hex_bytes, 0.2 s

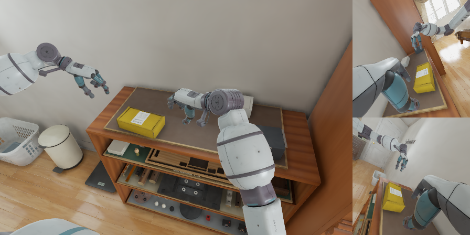R -18 539 613, -30 91 30, -63 -42 65, 42, tips 21 15 153, 22 100 154, 9 55 93. L -395 533 775, 27 96 -4, -96 27 6, 41, tips 21 -16 153, 21 -100 155, 8 -54 93. Base. Camera 715, -3 68 74, 100 5 0

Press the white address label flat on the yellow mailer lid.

800800800800800800A69800800800800800800800800800800800800800800800A85800800800800800800800800800800800800
